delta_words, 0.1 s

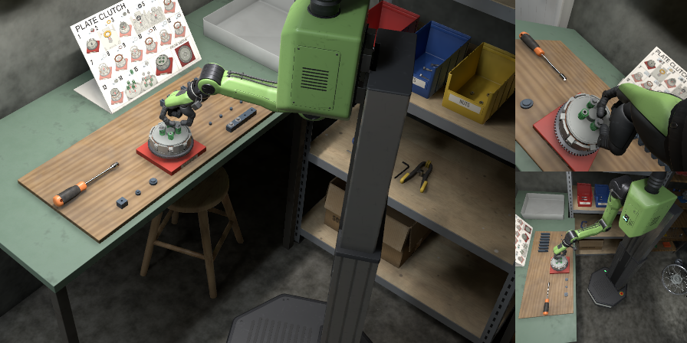R -183 1353 1614, 0 100 0, -90 0 43, 2, tips 11 34 106, 26 57 108, 7 45 70, -10 42 62. Base. Camera 2317, 3 69 73, 100 -4 0

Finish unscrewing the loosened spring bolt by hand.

R right 0 tipaway 0 open 3t508499500i492502500m500500499r500500499 B500500500
